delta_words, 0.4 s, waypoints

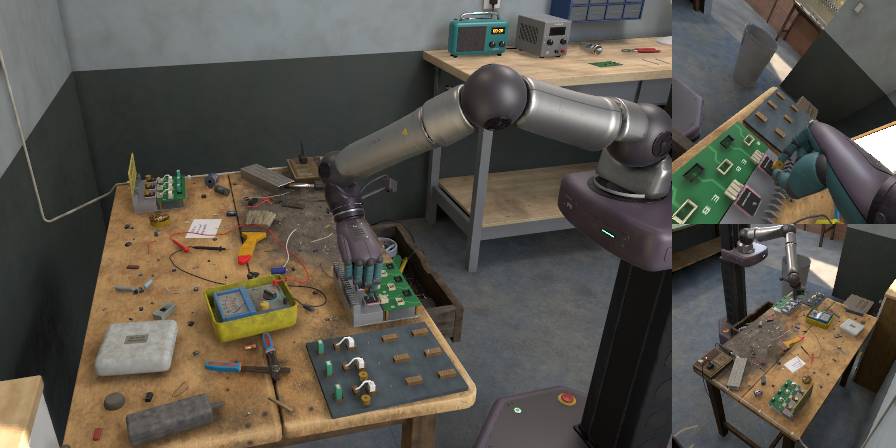R 56 643 979, 1 100 0, 36 0 -93, 3, tips 15 34 124, 16 60 125, 7 44 66, -10 42 59, -21 40 53. Base. Camera 714, 0 46 89, 100 1 0

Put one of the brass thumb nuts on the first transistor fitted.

R down 5 tipaway 0 close 3t500503499i500496499m500500500r500501499l500500500
